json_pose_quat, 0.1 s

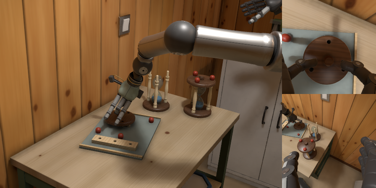R 489 -196 1271, 67 50 -55, 66 -73 15, 126, tips 0 -75 145, 23 74 147, 0 74 147, -23 74 147. L 682 385 908, 39 13 -91, 48 -87 8, 43, tips 0 31 128, 23 -100 132, 0 -29 130, -23 -103 129. Base. Camera -293 1260 1558, 64 -65 -40, -70 -71 5
{"right": {"position": [0.489, -0.196, 1.271], "rotation": [0.108, -0.807, -0.350, -0.464], "gripper": 0.126, "thumb": [0.000, -0.075, 0.145], "index": [0.023, 0.074, 0.147], "middle": [0.000, 0.074, 0.147], "ring": [-0.023, 0.074, 0.147]}, "left": {"position": [0.682, 0.385, 0.908], "rotation": [0.011, -0.945, -0.251, -0.211], "gripper": 0.043, "thumb": [0.000, 0.031, 0.128], "index": [0.023, -0.100, 0.132], "middle": [0.000, -0.029, 0.130], "ring": [-0.023, -0.103, 0.129]}, "base": [0.000, 0.000, 0.000]}

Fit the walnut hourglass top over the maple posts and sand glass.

{"left": {"position": [0.683, 0.385, 0.902], "gripper": 0.032, "thumb": [0.000, 0.026, 0.128], "index": [0.023, -0.103, 0.130], "middle": [0.000, -0.024, 0.130], "ring": [-0.023, -0.102, 0.129]}}
